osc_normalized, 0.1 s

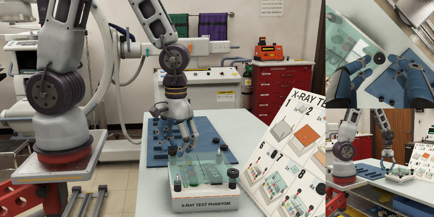R 615 -81 100, 0 0 -100, -66 75 0, 37, tips 18 -27 146, 18 27 147, -18 26 146, -18 -26 146. Base. Camera 540 -774 405, 5 96 -26, 100 -6 -3

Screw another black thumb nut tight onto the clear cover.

[0.000, 0.000, 0.000, 0.000, 0.000, 0.000, 0.61, 0.000, 0.020, 0.000, 0.000, -0.021, -0.001, 0.000, -0.022, 0.000, 0.000, 0.023, 0.000, 0.000, 0.000, 0.000]
